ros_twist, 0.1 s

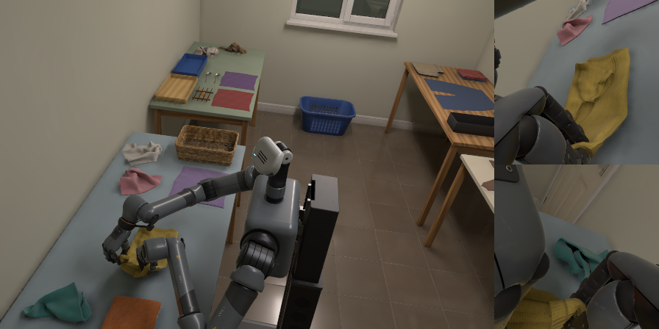R 584 108 910, 0 0 -100, 53 85 0, 3, tips 17 30 124, 24 50 125, 6 49 125, -13 48 121. L 458 111 913, -1 1 -100, -64 77 2, 3, tips 16 -36 124, 24 -54 125, 6 -56 124, -13 -49 121. Base. Camera 51 1061 2098, 8 -82 -57, -98 -16 9

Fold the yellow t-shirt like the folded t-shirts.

right_twist: {linear: {x: 0.003, y: -0.066, z: 0.054}, angular: {x: 0.11, y: -0.01, z: 0.00}}
right_gripper: {position: 0.000}
right_thumb: {thumb_x: 0.000, thumb_y: 0.000, thumb_z: 0.000}
right_index: {index_x: 0.000, index_y: 0.000, index_z: 0.000}
right_middle: {middle_x: 0.000, middle_y: 0.000, middle_z: 0.000}
right_ring: {ring_x: 0.000, ring_y: 0.000, ring_z: 0.000}
left_twist: {linear: {x: 0.003, y: -0.076, z: 0.059}, angular: {x: 0.13, y: -0.04, z: -0.01}}
left_gripper: {position: 0.000}
left_thumb: {thumb_x: 0.000, thumb_y: 0.000, thumb_z: 0.000}
left_index: {index_x: 0.000, index_y: 0.000, index_z: 0.000}
left_middle: {middle_x: 0.000, middle_y: 0.000, middle_z: 0.000}
left_ring: {ring_x: 0.000, ring_y: 0.000, ring_z: 0.000}
cmd_vel: {linear: {x: 0.000, y: 0.000}, angular: {z: 0.00}}
